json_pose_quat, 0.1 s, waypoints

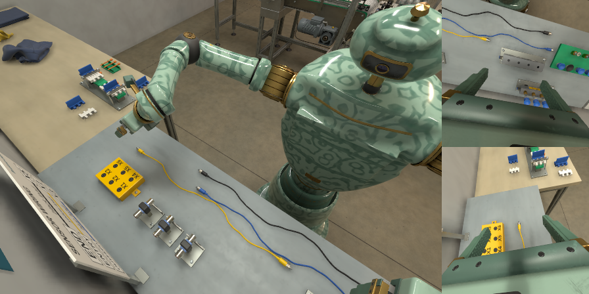R 483 -526 1057, 4 -71 -71, -100 -6 0, 110. L 539 193 1113, 0 0 -100, 0 100 0, 110. Base. Camera 682 -21 1531, -47 -38 -79, -61 79 -2
{"right": {"position": [0.483, -0.526, 1.057], "rotation": [0.264, 0.674, -0.632, 0.279], "gripper": 0.110}, "left": {"position": [0.539, 0.193, 1.113], "rotation": [0.000, 0.000, -1.000, 0.000], "gripper": 0.110}, "base": [0.000, 0.000, 0.000]}

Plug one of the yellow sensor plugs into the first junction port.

{"right": {"position": [0.483, -0.526, 1.053], "rotation": [0.265, 0.673, -0.628, 0.286]}}
